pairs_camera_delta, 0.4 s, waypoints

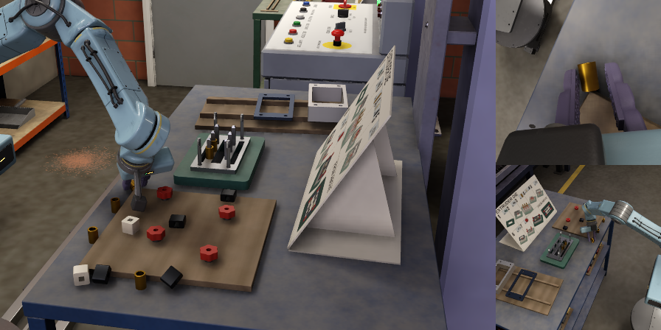R -241 38 1315, -27 52 81, 89 -19 42, 25. Base. Camera 615, 0 -90 -43

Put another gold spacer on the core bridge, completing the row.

position x=+1 y=-1 z=+0 rotation rx=+0.1 ry=+0.5 rz=-0.2 grip=-25 | base forward=+0 left=+0 turn_left=+0.0
